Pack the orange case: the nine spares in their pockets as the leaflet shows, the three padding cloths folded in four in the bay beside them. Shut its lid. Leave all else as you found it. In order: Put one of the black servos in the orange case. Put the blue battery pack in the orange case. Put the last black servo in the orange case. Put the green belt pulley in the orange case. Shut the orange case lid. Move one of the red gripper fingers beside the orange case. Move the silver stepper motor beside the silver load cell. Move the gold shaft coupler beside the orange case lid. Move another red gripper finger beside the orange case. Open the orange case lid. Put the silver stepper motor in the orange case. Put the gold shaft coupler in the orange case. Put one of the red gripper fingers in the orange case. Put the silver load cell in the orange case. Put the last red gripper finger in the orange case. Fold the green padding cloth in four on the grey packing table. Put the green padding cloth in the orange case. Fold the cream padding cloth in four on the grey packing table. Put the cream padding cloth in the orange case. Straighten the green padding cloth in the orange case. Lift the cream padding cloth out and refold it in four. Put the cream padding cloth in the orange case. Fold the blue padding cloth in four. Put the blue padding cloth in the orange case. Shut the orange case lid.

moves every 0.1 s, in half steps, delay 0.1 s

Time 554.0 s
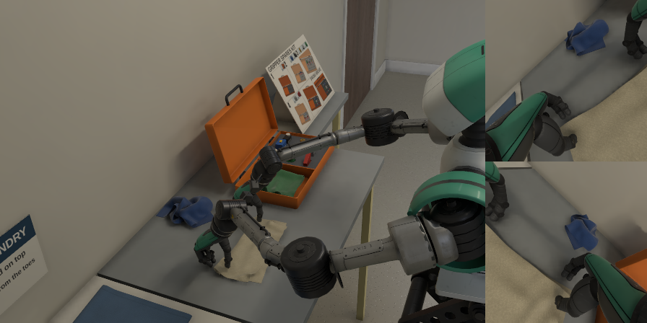C531 R489753589517598494409518536037t515521624i523572625m506573625r490540566l478540559e586686602 L465752539515599492587483453037t515479624i523427625m506427625r490459566l479461560e520686458

R489500504504500511500 L489500504506500511500
R487500506504500511500 L487500505506500511500
R486498507504500511500 L487498505506498511500
R486496507504500511500t500497500i500503500m500502500 L486494507506500511500t500503500i500497500m500498500
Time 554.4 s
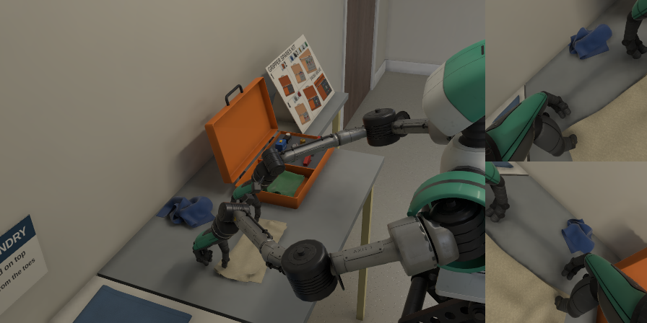C531 R487753590509600497408510537039t515520624i523574625m506574625r490540566l479539560e587687603 L462752541508600496587491452039t514480624i524426625m506426625r490460566l479461560e520687457

R487490506503500509500t500493500i500506500m500506500 L487488506505500509500t501507500i500494500m500494500
R489480506503500508500 L487480506505500507500i500494500
R489468504 L489470504
R491462503 L491462503
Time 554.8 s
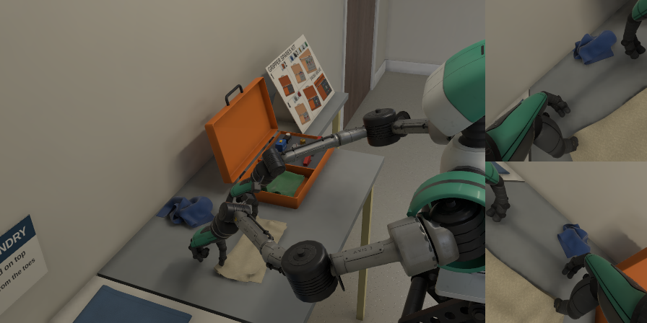C531 R484751592503600499407503537049t515515624i523579625m506579625r490540566l479539560e587687603 L459750542501600499588498452049t515485624i524421625m506421625r490460566l479461560e520687456

R492462503 L492462503501500502500
R495466504 L493466505
R497474503 L494474502
R496482501 L497480503
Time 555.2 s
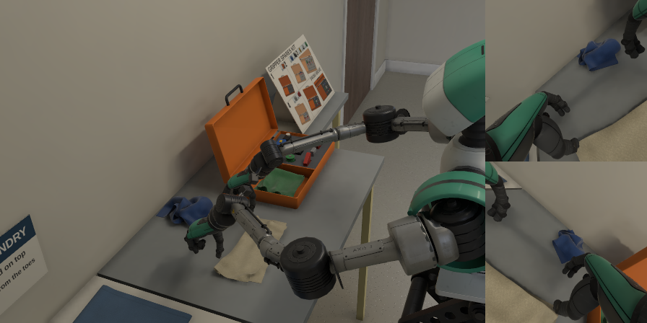C531 R482744593502600500407502537052t515513624i523580625m506580625r490540566l479539560e587684604 L458743543500600500588500452052t515487624i524420625m506420625r490460566l479461560e519685456

R498490501
hold
hold
hold
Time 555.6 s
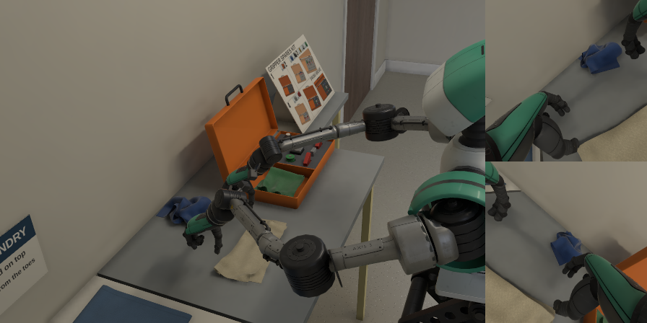C531 R482742593502600499407502537052t515513624i523580625m506580625r490540566l479539560e586683604 L457741543500600500588500452052t515487624i524420625m506420625r490460566l479461560e519684456

R503498497501496502500 L506498498500504500500e498492494
R504498494501492502500 L511498496500508500500
R507498489500484500500 L521496493500516500500
R509496484500478500500 L531496491500524500500
R512494481500472500500e512494515 L538494487500530500500
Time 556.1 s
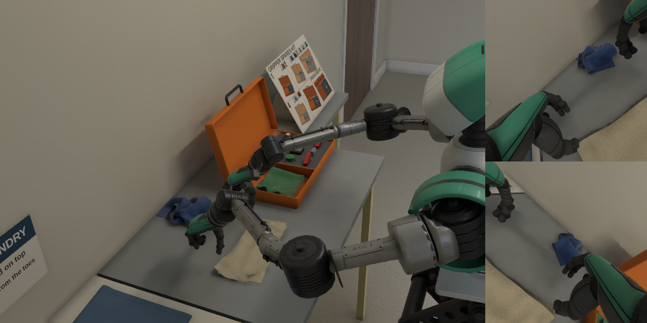C531 R482742592502600500405502532052t515513624i523580625m506580625r490540566l479539560e587683605 L459741543500600500585500448052t515487624i524420625m506420625r490460566l479461560e518683454

R516494478500466500500e515492518 L542494487500534500500
R516492478500464500500 L546494486499536498500
R517494477500464500500 L546492486501536497500
R516494478500464500500 L546492486502536499500
